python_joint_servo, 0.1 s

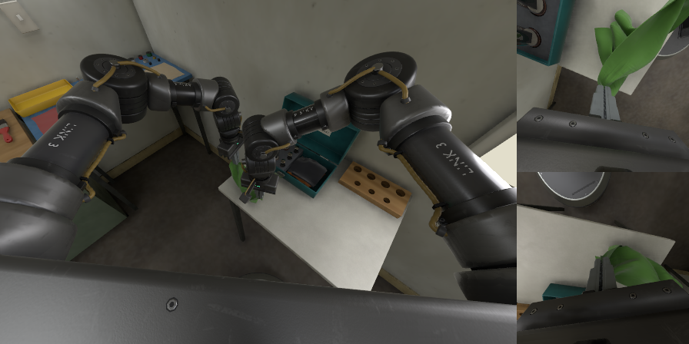R joints 93 -9 -118 95 -62 -2 24, 438 28 102, 5 0 -100, 18 98 1, 2. L joints 90 12 -115 75 -64 9 39, 583 136 102, -2 -5 -100, -91 42 0, 1. Torso joints 827. Base. Head 5 55. Camera 122 7 692, 57 5 -82, 9 -100 0
right.servo_j([1.631, -0.151, -2.065, 1.658, -1.077, -0.028, 0.414])
right.gripper.move(0.002)
left.servo_j([1.569, 0.218, -2.010, 1.301, -1.110, 0.149, 0.685])
left.gripper.move(0.001)
torso.move(0.827)
base.move(0.000, 0.000, 0.000)
head.move(0.086, 0.959)

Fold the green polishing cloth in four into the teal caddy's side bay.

right.servo_j([1.695, -0.119, -2.049, 1.739, -1.074, -0.012, 0.297])
right.gripper.move(0.003)
left.servo_j([1.614, 0.224, -1.991, 1.337, -1.144, 0.172, 0.682])
left.gripper.move(0.003)
head.move(0.087, 0.959)
